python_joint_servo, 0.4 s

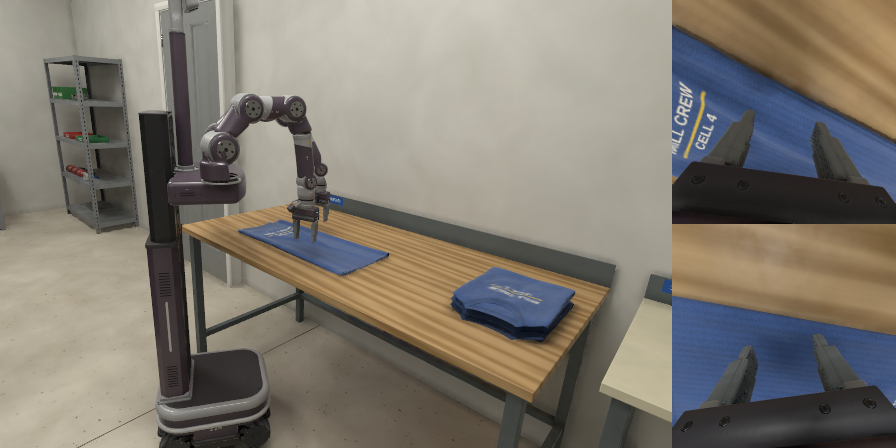R joints -18 38 39 95 -2 9 -30, 373 -87 90, -2 -1 -100, -77 64 0, 66. L joints -3 45 39 68 0 28 -127, 488 169 92, -1 0 -100, 76 -65 -1, 66. Torso joints 826. Base. Camera 40 -1592 617, 28 92 -29, 96 -28 4
right.servo_j([-0.319, 0.655, 0.686, 1.663, -0.037, 0.154, -0.522])
right.gripper.move(0.066)
left.servo_j([-0.048, 0.788, 0.688, 1.191, -0.005, 0.484, -2.225])
left.gripper.move(0.066)
torso.move(0.826)
base.move(0.000, 0.000, 0.000)

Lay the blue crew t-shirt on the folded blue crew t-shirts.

right.servo_j([-0.500, 0.705, 0.692, 1.626, 0.007, 0.130, -0.208])
left.servo_j([-0.115, 0.874, 0.657, 1.118, 0.005, 0.499, -2.341])
base.move(0.000, 0.000, -0.001)
